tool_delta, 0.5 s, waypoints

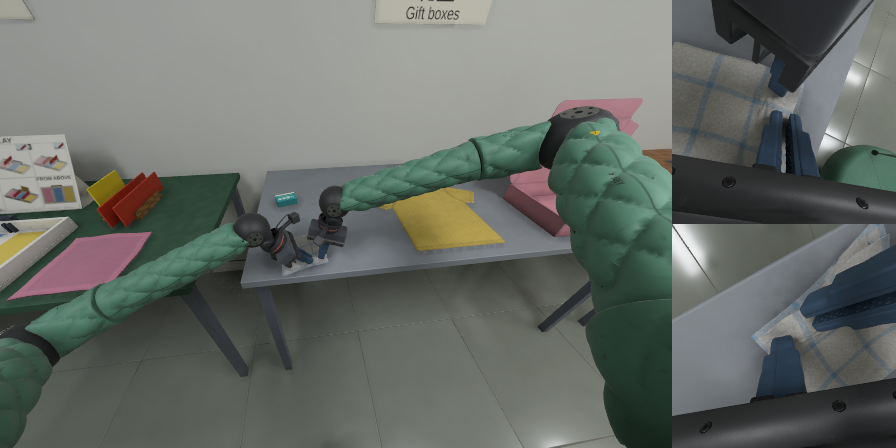R -45 534 508, -21 98 1, -97 -21 10, 0. L -86 524 481, 59 77 24, 38 0 -92, 6. Base. Camera 550, 0 62 78, 100 0 0

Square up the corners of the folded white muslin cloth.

R500499502500500500500 L497500504500500500502 B500500500
